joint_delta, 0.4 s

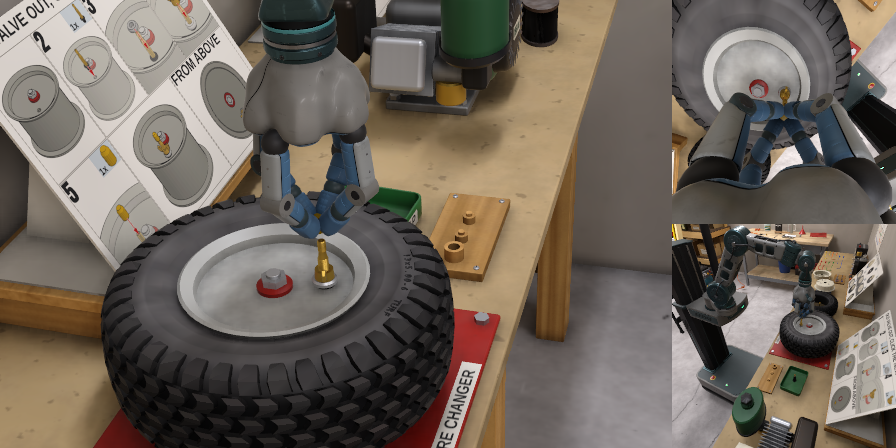R joints 26 -42 22 87 0 70 -153, 607 45 206, 0 0 -100, -98 18 0, 6, tips 0 -13 154, 12 0 155, 0 12 155, -12 0 155. Torso joints 589. Camera 201 777 734, 39 -74 -54, -90 -43 -7

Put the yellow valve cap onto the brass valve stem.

R519482513513502470375494t500522485i465500472m500465472r535500472
